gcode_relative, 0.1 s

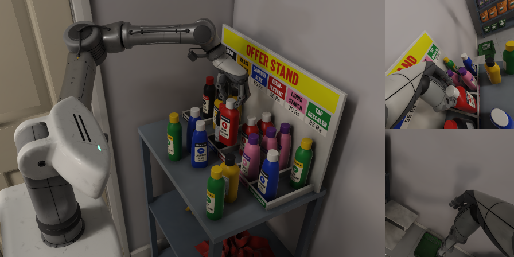R 489 -464 436, 0 0 -100, 100 0 0, 104, tips 9 -10 133, 25 112 135, 7 113 135, -11 113 131. L 618 379 240, 0 0 -100, -60 80 0, 22, tips 15 -31 134, 27 -70 136, 7 -68 135, -11 -47 60. Base. Camera 68 -439 826, 37 73 -58, 89 -45 0

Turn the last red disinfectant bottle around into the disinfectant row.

T2 G91 G1 X5.9 Y-3.8 Z-17.6 A-0.1 B0.1 C-4.3 S6.7
